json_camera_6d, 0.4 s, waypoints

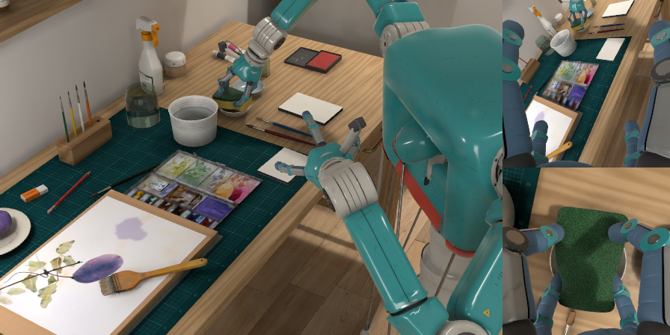R -53 -201 2063, -47 64 61, 80 2 60, 58, tips 0 -35 123, 35 0 123, 0 36 123, -35 0 123. L 120 -26 1371, -14 -28 95, 95 -32 5, 126, tips 0 73 123, 73 0 123, 0 -73 123, -73 0 123. Camera 1812, -2 -81 -58
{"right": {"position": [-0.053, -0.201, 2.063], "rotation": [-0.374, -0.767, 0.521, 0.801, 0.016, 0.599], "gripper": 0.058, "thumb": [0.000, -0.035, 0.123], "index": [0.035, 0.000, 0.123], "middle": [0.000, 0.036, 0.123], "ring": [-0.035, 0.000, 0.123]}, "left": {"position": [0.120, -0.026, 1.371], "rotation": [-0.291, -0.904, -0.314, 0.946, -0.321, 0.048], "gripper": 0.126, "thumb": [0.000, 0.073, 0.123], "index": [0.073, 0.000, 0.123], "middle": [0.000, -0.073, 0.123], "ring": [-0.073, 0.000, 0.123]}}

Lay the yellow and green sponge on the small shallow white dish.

{"right": {"position": [-0.052, -0.202, 2.062], "rotation": [-0.374, -0.768, 0.520, 0.800, 0.015, 0.599], "gripper": 0.081, "thumb": [0.000, -0.052, 0.123], "index": [0.053, 0.000, 0.123], "middle": [0.000, 0.050, 0.123], "ring": [-0.050, 0.000, 0.123]}, "left": {"position": [0.120, -0.026, 1.371], "rotation": [-0.291, -0.904, -0.314, 0.946, -0.321, 0.048], "gripper": 0.126, "thumb": [0.000, 0.073, 0.123], "index": [0.073, 0.000, 0.123], "middle": [0.000, -0.073, 0.123], "ring": [-0.073, 0.000, 0.123]}}
